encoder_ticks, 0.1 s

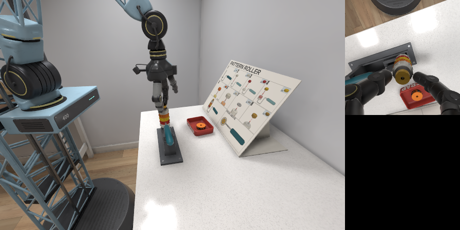R joints 10 15 11 124 -4 41 -76, 566 -2 151, 0 0 -100, 17 99 0, 38, tips 0 -32 176, 30 124 157, 0 30 178, -30 124 157. Torso joints 546. Base. Camera 649 -580 404, -7 88 -47, 100 5 -6
2165,2221,2176,3458,1999,2516,1181,38,0,-32,176,30,124,157,0,30,178,-30,124,157,546,0,0,2048

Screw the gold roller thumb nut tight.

2207,2224,2225,3458,1979,2518,950,38,0,-31,176,30,125,157,0,31,178,-30,124,157,546,0,0,2048
